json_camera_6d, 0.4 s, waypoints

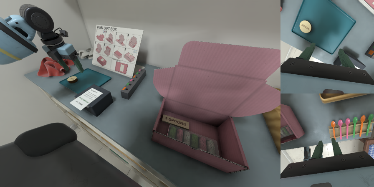R 402 164 101, 1 72 69, 88 32 -34, 29. L -344 -128 483, 1 60 80, 98 16 -13, 78. Base. Head 27 43. Camera 374, 0 -73 -69
{"right": {"position": [0.402, 0.164, 0.101], "rotation": [0.467, -0.616, 0.635, 0.884, 0.320, -0.340], "gripper": 0.029}, "left": {"position": [-0.344, -0.128, 0.483], "rotation": [0.204, -0.788, 0.581, 0.979, 0.156, -0.132], "gripper": 0.078}, "base": [0.000, 0.000, 0.000], "head": [0.479, 0.755]}

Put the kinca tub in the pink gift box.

{"right": {"position": [0.402, 0.164, 0.101], "rotation": [0.467, -0.615, 0.635, 0.884, 0.320, -0.340], "gripper": 0.029}, "left": {"position": [-0.449, -0.173, 0.545], "rotation": [-0.101, -0.814, 0.572, 0.995, -0.069, 0.077], "gripper": 0.078}, "base": [0.000, 0.000, 0.000], "head": [0.479, 0.755]}
